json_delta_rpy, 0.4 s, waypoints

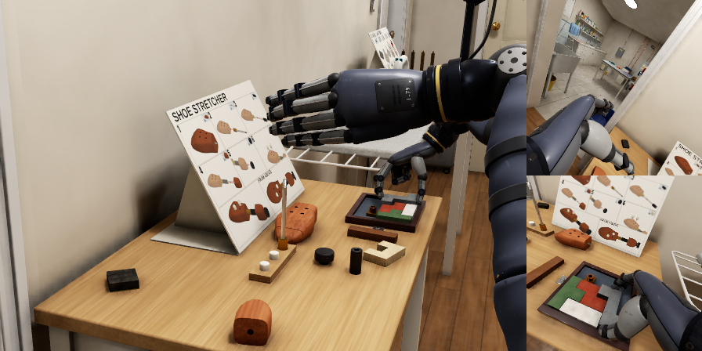R 215 -650 35, 14 34 -93, 92 -39 0, 68, tips 15 4 124, 24 87 125, 7 87 125, -11 43 56, -22 42 51. L 497 -3 371, 42 -83 -36, -90 -43 -7, 96, tips 15 12 123, 21 -106 124, 4 -106 125, -13 -107 122, -28 -104 102. Base. Camera 600 750 518, -5 -95 -30, -100 5 2

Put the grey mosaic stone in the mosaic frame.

{"right": {"position": {"x": -3.6, "y": 1.7, "z": -4.2}, "rotation": {"roll": -0.1, "pitch": 0.0, "yaw": 0.0}, "grip": 0.55, "thumb": {"thumb_x": 2.4, "thumb_y": 31.5, "thumb_z": -3.7}, "index": {"index_x": -1.3, "index_y": -15.3, "index_z": -0.9}, "middle": {"middle_x": -0.4, "middle_y": -16.5, "middle_z": -2.8}, "ring": {"ring_x": -0.2, "ring_y": 0.3, "ring_z": -0.1}, "little": {"little_x": 0.6, "little_y": -0.4, "little_z": 0.3}}, "left": {"position": {"x": -0.1, "y": 0.2, "z": 0.0}}, "base": {"forward": 0.2, "left": -0.1, "turn_left": 0.0}}
